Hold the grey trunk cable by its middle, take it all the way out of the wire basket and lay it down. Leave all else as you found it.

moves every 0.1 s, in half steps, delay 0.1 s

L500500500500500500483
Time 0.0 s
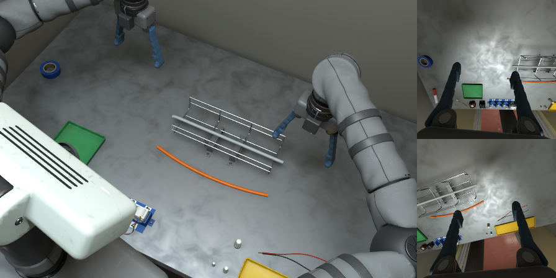C557 R566718383500600500584500445124e583665302 L462724459500600500584501445124e388674424

L512502492500510500500
L529504480500526500465
L556508464500540500500
L581510447500548500469
L600512433500552500500
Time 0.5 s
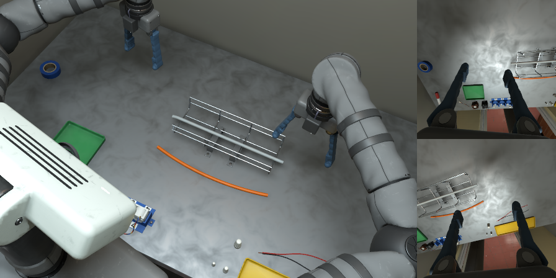C557 R566718383500600500584500445124e583665302 L467724456500600500576500435084e391675424

L611514425500554500481
L617516421500554500500e595522499
L619516420500554500481e601526495
L620516418500554500500
L620516418500554500481
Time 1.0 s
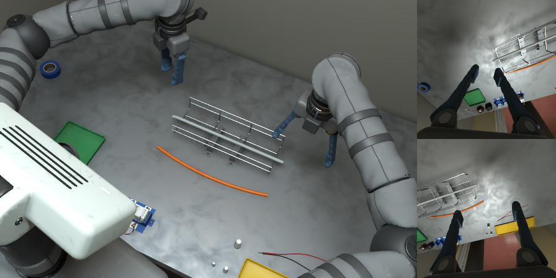C557 R566718383500600500584500445124e583665302 L488727442499600500549501413038e406678424

L620516418499554497500
L620516418499554497500
L618520419499554497500e611528467
L617526421500554500500e613534459
L607546428500554500500
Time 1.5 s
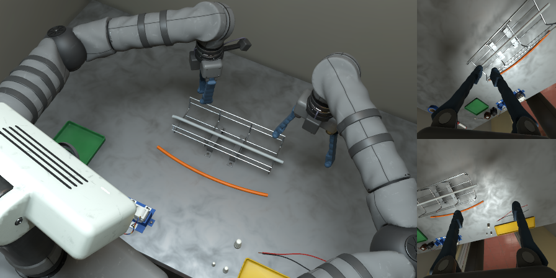C557 R566718383500600500584500445124e583665302 L510730427500600500515500401020e427682421

L591568438501554498500
L567586453501554498500
L542592471501554498500
L522584486501554498500
L509568495501554498500
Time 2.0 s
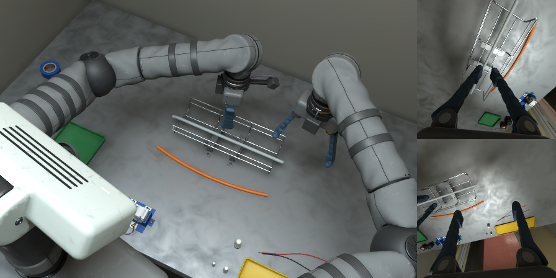C557 R566718383500600500584500445124e583665302 L525743417499600500480499402020e443692412

L503546497501544498500
L500526500501530498500
hold
hold
hold
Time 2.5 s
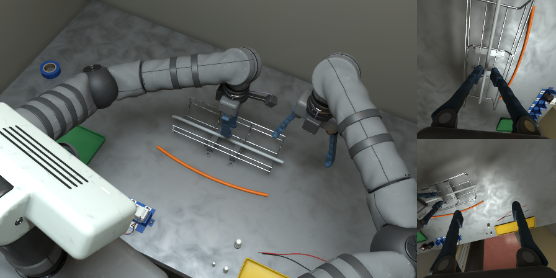C557 R566718383500600500584500445124e583665302 L526751417500600500458500409020e444700409

hold
L500502500
L500516500
L500530500
L500546500
L500554500
L500552500
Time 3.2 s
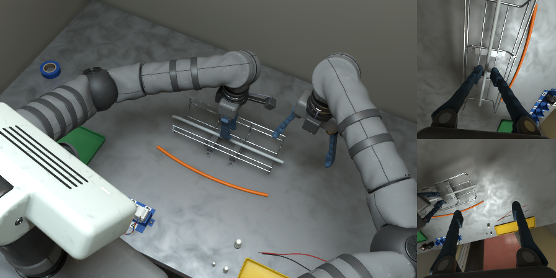C557 R566718383500600500584500445124e583665302 L526754417500600500457500409020e444702408

L501546498
L500538500
L500528500
L500518500
hold
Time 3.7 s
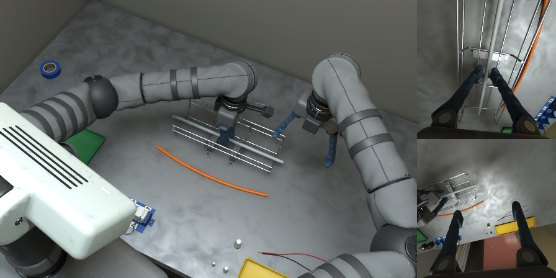C557 R566718383500600500584500445124e583665302 L526763417500600500457500409020e443706406

hold
L500500500500500500480
hold
hold
hold
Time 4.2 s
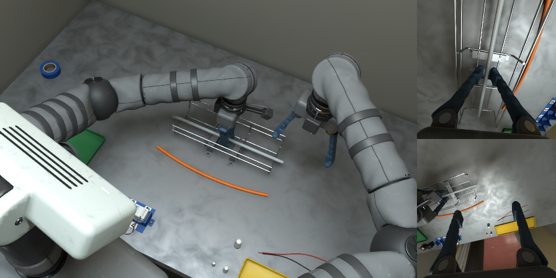C557 R566718383500600500584500445124e583665302 L526764416500600500457500410009e443707406

hold
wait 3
L500476500e502494501
L500450500
L501412498
L500390496
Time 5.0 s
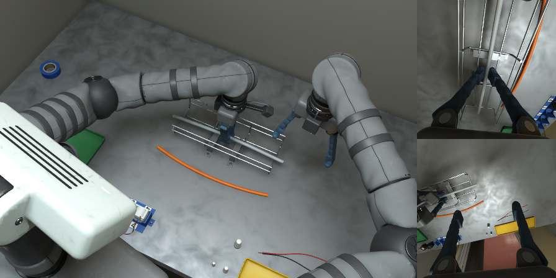C557 R566718383500600500584500445124e583665302 L526760417500600500457500410008e443706406

L495392487
L488410477
L487444479
L491470485
hold
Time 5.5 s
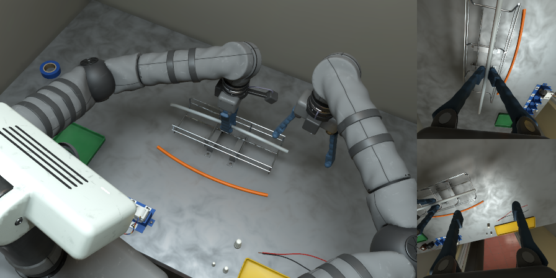C557 R566718383500600500584500445124e583665302 L525743414500600500457501410008e443696411

hold
hold
hold
L490500478
L480500452
L463500416
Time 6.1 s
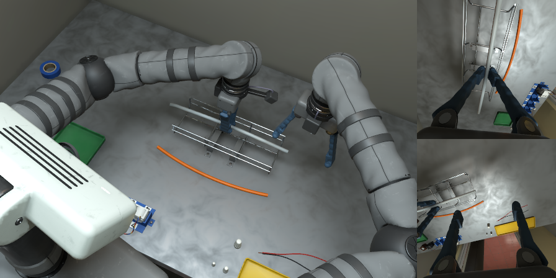C557 R566718383500600500584500445124e583665302 L524742412500600500457500410008e443695412

L450502387e467504514
L442510371499500502500e468508512
L436522364e473516506
L441550373
L446578386
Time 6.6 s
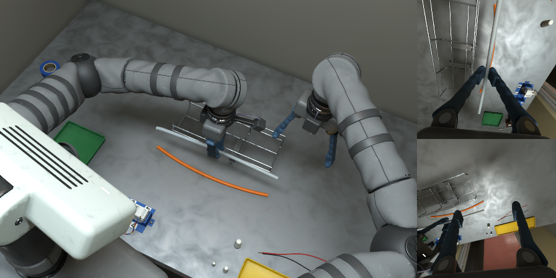C557 R566718383500600500584500445124e583665302 L515744391501600501457502409008e437696414

L460602414
L474612440e480588467
L484608467e479588464
L492596483e481580465
L496576494
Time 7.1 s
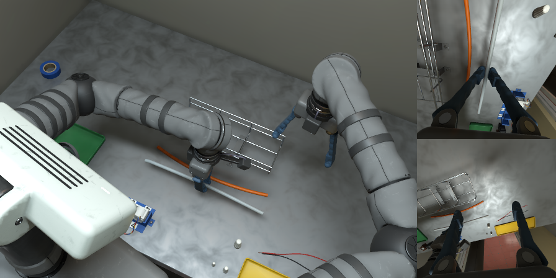C557 R566718383500600500584500445124e583665302 L508762377500600500457500410008e433709410

L499556497501500498518
L501534498
hold
hold
hold
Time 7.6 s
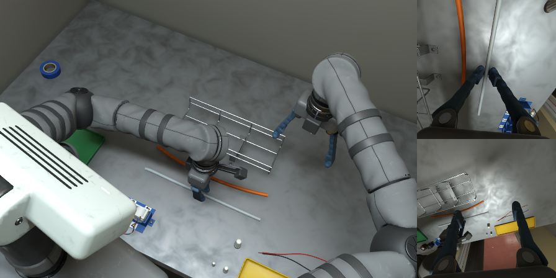C557 R566718383500600500584500445124e583665302 L508771377500600500458500409024e431717406

hold
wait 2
L499478502500500500504
L500452500500500500534
L500416500
L500390500500500500540e523418537
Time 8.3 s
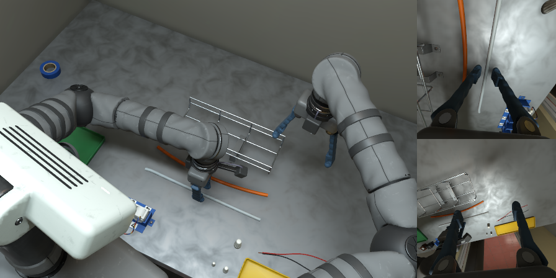C557 R566718383500600500584500445124e583665302 L508768377500600500458500409027e431716407

L500372500500500500540e526402540
L500368500499500502540e527394536
L500380500499500502540e524400530
L501402498499500502539
L499436497
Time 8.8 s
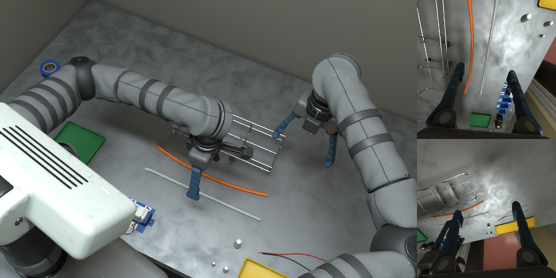C557 R566718383500600500584500445124e583665302 L508745377501600501458501409115e435699414

hold
L500486500
hold
hold
L500500500
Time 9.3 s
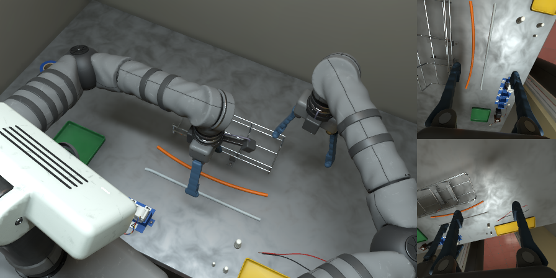C557 R566718383500600500584500445124e583665302 L508739377500600500457500409124e436691416

hold
hold
hold
hold
hold
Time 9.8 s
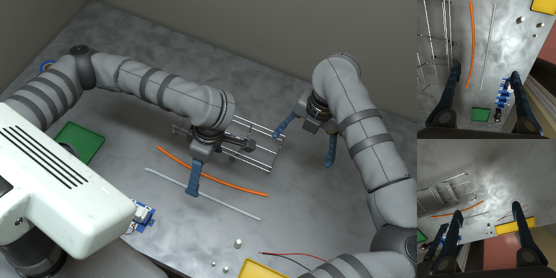C557 R566718383500600500584500445124e583665302 L508739377500600500457500409124e436691416

hold
hold
hold
hold
hold
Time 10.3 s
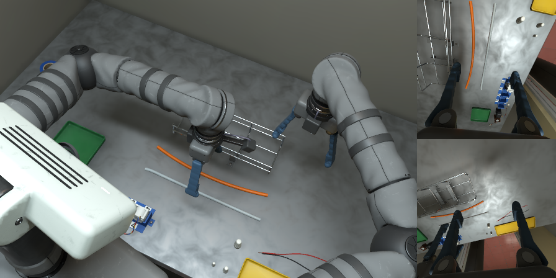C557 R566718383500600500584500445124e583665302 L508739377500600500457500409124e436691416

done
